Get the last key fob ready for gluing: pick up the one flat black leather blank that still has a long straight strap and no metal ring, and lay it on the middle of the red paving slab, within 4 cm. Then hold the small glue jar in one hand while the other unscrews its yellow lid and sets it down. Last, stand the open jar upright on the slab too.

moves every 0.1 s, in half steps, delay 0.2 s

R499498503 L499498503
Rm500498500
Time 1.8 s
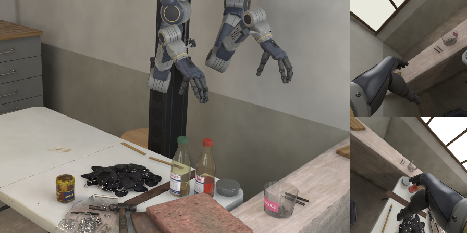C520 R518640700500600500575500434096t515488623i521606624m504606625r487607622l472604602e485646764 L593624717500600500425500566096t515512623i521394624m504394625r487393622l472396602e547626785

Ri498500500m500481499r500489501l500498501
Ri496500500m500456485r500458494l502476507
Ri495500500m502444462r502436467l506446496
Rm502457456r503448447l507438468
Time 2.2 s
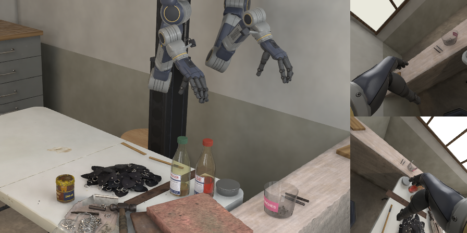C520 R518640699500600500575500434096t515488623i520606624m504595625r487600622l472603603e486646764 L593624717500600501425500566096t515512623i521394624m504394625r487393622l472396602e547626785

Ri498500500m502481467r502476454l504461454
Rr501496475l502487462
Rm500499493r500500493l500501484
Rt500501500i499499500m500500496r500500496l501500495
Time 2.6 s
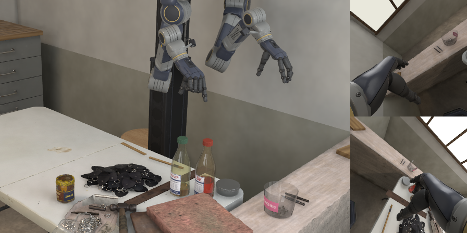C520 R518640699500600500575500434072t515488623i516604624m506544580r490540571l478538570e486646764 L593624717500600501425500566096t515512623i521394624m504394625r487393622l472396602e547626785

R497500499500504500500t500509501i499491501r500500498l501500497
R494500494500508500500t500512501i500489501
R488500484500516500500t500514500i500485497l500500499
R478500473500526500500t500512494i500487490
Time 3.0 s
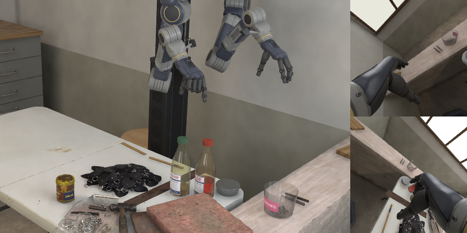C520 R517640699500600500574500432064t515493624i515599625m506544575r490540566l479539560e486646764 L593624717500600501425500566096t515512623i521394624m504394625r487393622l472396602e547626785

R473500465498534501500t500513487i501485483
R471500462498538501500t500512484i501489486
R469500463500538500500t501510487i502490492
R467502464500536500500t501513493i501490498e589500469
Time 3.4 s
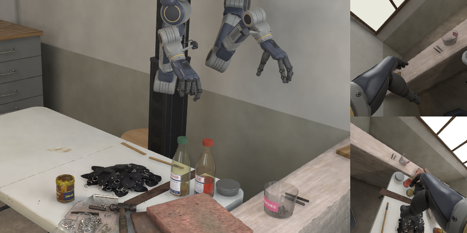C520 R513641692500600500558500419037t516510616i516580612m506544575r490540566l479539560e492647761 L593624717500600501425500566096t515512623i521394624m504394625r487393622l472396602e547626785

R465502463498536501500i500495500e560496471
R462500463498538501500t500505499i500495500e553492471
R463500464498538501500e551490468
R463502464498538501500t500499500e543488470
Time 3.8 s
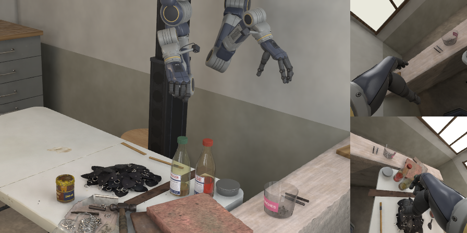C520 R505642683500600500533500406018t517524606i517570608m506544575r490540566l479539560e509647755 L593624717500600501425500566096t515512623i521394624m504394625r487393622l472396602e547626785

R461502465498538501500e536490470
R459502465500536500500t501502500e529488467
R457502466501536502500t500501500i500497499m500500499e528486466
R455502467499538503500t501507498i502491497m500500497r500501498l500500498e527486468
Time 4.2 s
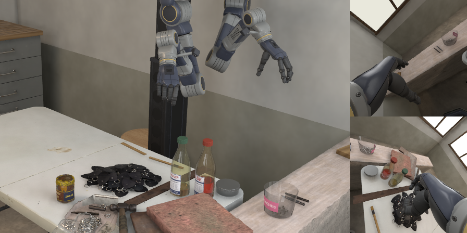C520 R497642675501600500505500400018t516523606i517568608m506544575r490540566l479539560e519645748 L593624717500600501425500566096t515512623i521394624m504394625r487393622l472396602e547626785

R454504468498538501500t500502500i500497499m500500499r500501500l501500500
R454504468498538501500i499502501m500500501
R452504469498538501500i499505502r500500501l500500501
R447506469498538501500
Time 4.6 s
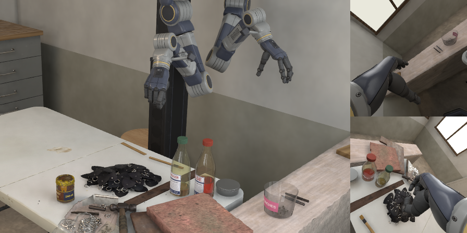C520 R487643667501600501477501403011t517528605i518563606m506544573r490541565l479539559e525642740 L593624717500600501425500566096t515512623i521394624m504394625r487393622l472396602e547626785

R446506471498536501500
R444506472500536500500
R441506474500538500500
R436508474498538501500
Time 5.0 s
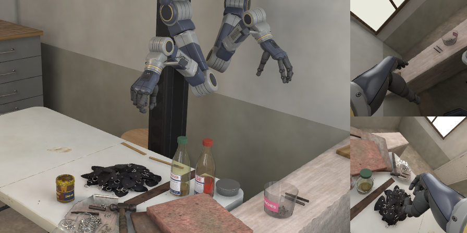C520 R476645660501600500451500413014t517527606i517567608m506544574r490541566l478539560e529638731 L593624717500600501425500566096t515512623i521394624m504394625r487393622l472396602e547626785

R433510476499538503500
R431510477499538503500
R427510478498536501500
R421510479498536501500
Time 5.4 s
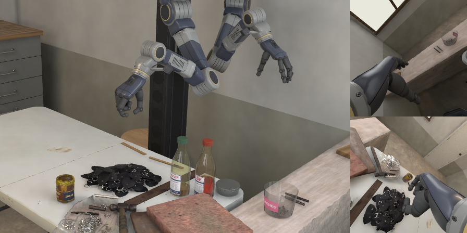C520 R461647654500600501428501431014t517527606i517567608m506544574r490541566l478539560e529633720 L593624717500600501425500566096t515512623i521394624m504394625r487393622l472396602e547626785

R417512482498538501500
R415514483498538501500e469468444
R414514484498538501500
R414514484500538500500
